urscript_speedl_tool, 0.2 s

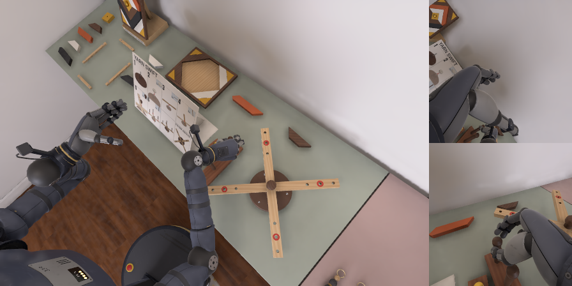R -87 875 352, 5 82 57, 100 -7 2, 24, tips 15 27 124, 23 66 126, 7 67 125, -10 40 66, -21 39 59. L -345 524 279, 99 9 13, 13 -3 -99, 96, tips 15 12 123, 21 -106 124, 4 -106 125, -13 -107 122, -28 -104 102. Base. Camera 1014, -16 92 36, 99 17 0

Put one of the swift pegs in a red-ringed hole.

speedl(in_tool([0.000, 0.000, 0.000, 0.00, 0.00, 0.00]), a=5) # right
rq_move(211) # right
set_thumb([0.000, 0.014, 0.000]) # right
set_index([0.000, -0.026, 0.001]) # right
set_middle([0.000, -0.018, 0.000]) # right
set_ring([0.000, 0.000, 0.000]) # right
set_little([0.000, 0.000, 0.000]) # right
speedl(in_tool([0.001, -0.001, 0.001, 0.00, 0.00, 0.00]), a=5) # left
rq_move(0) # left
set_thumb([0.000, 0.000, 0.000]) # left
set_index([0.000, 0.000, 0.000]) # left
set_middle([0.000, 0.000, 0.000]) # left
set_ring([0.000, 0.000, 0.000]) # left
set_little([0.000, 0.000, 0.000]) # left
set_base([0.000, 0.000, 0.00])
